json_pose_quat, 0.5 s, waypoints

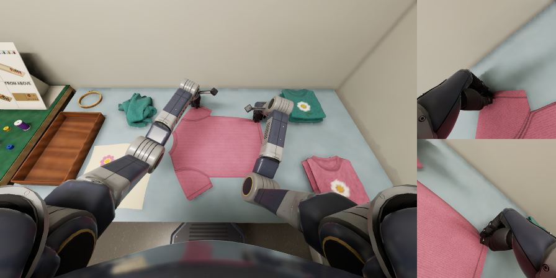R 605 -242 16, 0 0 -100, 100 0 0, 0, tips 14 39 125, 21 50 126, 2 49 127, -13 47 121, -28 49 109. L 701 60 16, 0 0 -100, -100 0 0, 0, tips 14 -41 125, 20 -54 127, 3 -50 126, -13 -47 122, -28 -49 109. Base. Head 0 58. Camera 102 0 630, 53 0 -85, 0 -100 0
{"right": {"position": [0.605, -0.242, 0.016], "rotation": [0.001, 0.707, 0.707, 0.001], "gripper": 0.000, "thumb": [0.014, 0.039, 0.125], "index": [0.021, 0.050, 0.126], "middle": [0.002, 0.049, 0.127], "ring": [-0.013, 0.047, 0.121], "little": [-0.028, 0.049, 0.109]}, "left": {"position": [0.701, 0.060, 0.016], "rotation": [0.001, 0.707, -0.707, 0.002], "gripper": 0.000, "thumb": [0.014, -0.041, 0.125], "index": [0.020, -0.054, 0.127], "middle": [0.003, -0.050, 0.126], "ring": [-0.013, -0.047, 0.122], "little": [-0.028, -0.049, 0.109]}, "base": [0.000, 0.000, 0.000], "head": [-0.001, 1.012]}

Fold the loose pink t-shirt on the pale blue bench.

{"right": {"position": [0.603, -0.244, 0.017], "rotation": [0.003, 0.707, 0.707, 0.003], "thumb": [0.019, 0.075, 0.108], "index": [0.019, 0.032, 0.117], "middle": [0.006, 0.037, 0.120], "little": [-0.027, 0.050, 0.109]}, "left": {"position": [0.700, 0.061, 0.021], "rotation": [-0.001, 0.707, -0.707, 0.002], "thumb": [0.019, -0.077, 0.108], "index": [0.020, -0.032, 0.117], "middle": [0.005, -0.040, 0.120], "little": [-0.027, -0.050, 0.109]}}
